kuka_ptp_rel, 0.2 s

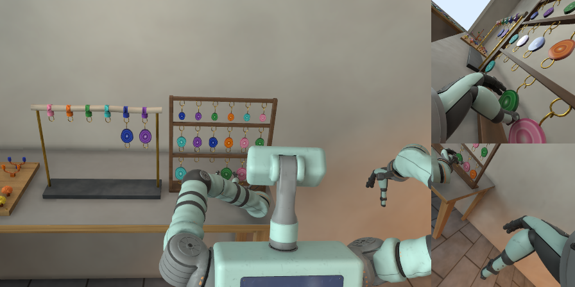R joints 80 147 -38 132 143 -68 43, 386 -359 1024, 0 0 -100, 100 0 0, 81, tips 13 -10 103, 18 89 104, 3 90 105. L joints 117 22 -110 77 79 -136 -94, 713 61 886, 100 0 0, 0 -100 0, 50, tips 13 -8 105, 18 -71 105, 4 -71 105. Torso joints 96. Base. Camera -585 250 1707, 88 -9 -47, -8 -100 6

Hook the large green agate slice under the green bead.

L: GRIP(46.2)
L: SET_thumb({thumb_x -0.1, thumb_y -2.7, thumb_z 0.0})
L: SET_index({index_x 0.0, index_y 3.2, index_z 0.0})
L: SET_middle({middle_x 0.0, middle_y 3.2, middle_z 0.0})
